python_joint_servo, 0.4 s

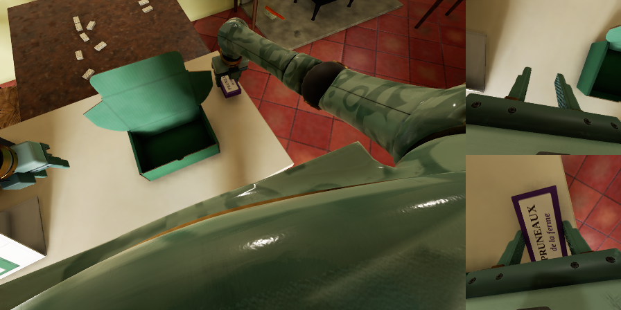R joints 53 15 -47 50 64 -85 48, 607 -206 53, 21 3 -98, -1 -100 -3, 62. L joints 15 46 -14 126 88 -128 83, 401 318 182, 27 2 -96, 6 -100 0, 41. Torso joints 395. Base. Camera 101 -22 627, 36 -14 -92, -38 -93 0
right.servo_j([0.933, 0.265, -0.823, 0.881, 1.119, -1.492, 0.845])
right.gripper.move(0.062)
left.servo_j([0.258, 0.794, -0.237, 2.197, 1.537, -2.235, 1.453])
left.gripper.move(0.041)
torso.move(0.395)
base.move(0.000, 0.000, 0.000)

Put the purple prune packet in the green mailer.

right.servo_j([0.843, 0.416, -0.815, 1.283, 1.229, -1.727, 1.084])
right.gripper.move(0.061)
left.servo_j([0.257, 0.793, -0.236, 2.197, 1.535, -2.234, 1.452])
